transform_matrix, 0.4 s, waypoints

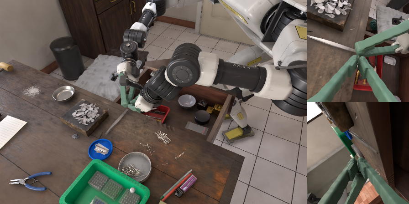R 786 299 186, 25 93 -28, -46 -14 -88, 1. L 762 327 196, 34 -53 -78, -63 -74 23, 1. Camera 798 868 762, -14 -68 -72, -97 25 -5
right matrix: 0.853 -0.457 0.253 0.786 -0.349 -0.139 0.927 0.299 -0.388 -0.879 -0.278 0.186; gripper: 0.001
left matrix: 0.702 -0.625 0.340 0.762 -0.406 -0.744 -0.531 0.327 0.585 0.235 -0.776 0.196; gripper: 0.001

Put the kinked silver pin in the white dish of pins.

right matrix: 0.853 -0.456 0.253 0.786 -0.349 -0.139 0.927 0.299 -0.388 -0.879 -0.278 0.186; gripper: 0.015
left matrix: 0.703 -0.625 0.339 0.762 -0.405 -0.744 -0.531 0.327 0.584 0.236 -0.776 0.196; gripper: 0.000
